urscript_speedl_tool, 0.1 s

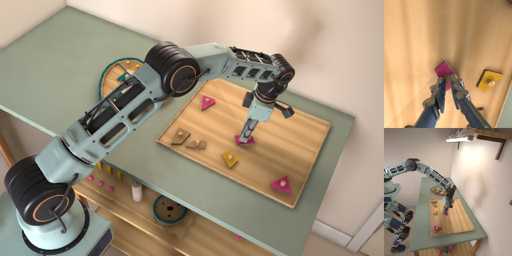R 206 934 793, -17 99 3, -21 0 -98, 13. Base. Camera 974, 3 75 66, 100 -4 0

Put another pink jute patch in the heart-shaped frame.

speedl(in_tool([-0.010, 0.000, -0.060, 0.00, 0.00, 0.00]), a=5)
rq_move(255)
set_base([0.000, 0.000, 0.00])
